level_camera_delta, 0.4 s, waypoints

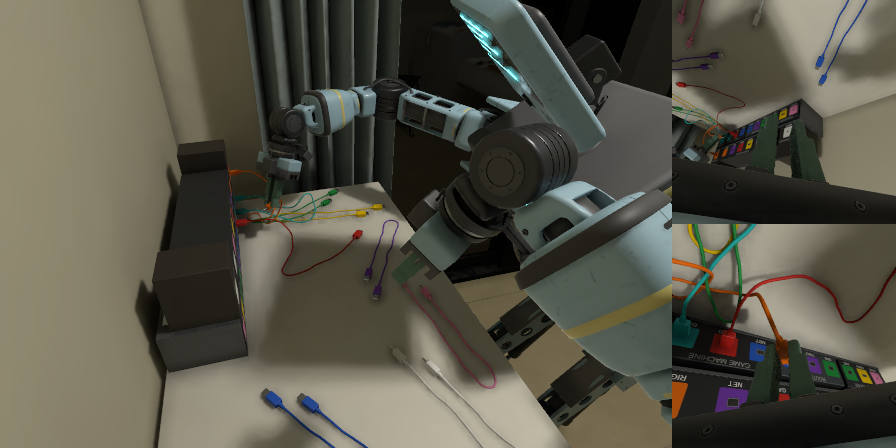R -181 534 901, -24 91 -34, 81 0 -58, 11. L 85 341 396, -39 86 32, -63 1 -78, 14. Base. Camera 1433, -1 56 83, 100 2 0

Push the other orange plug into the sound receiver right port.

R486479551501549500489 L500500500500500500500 B500500500
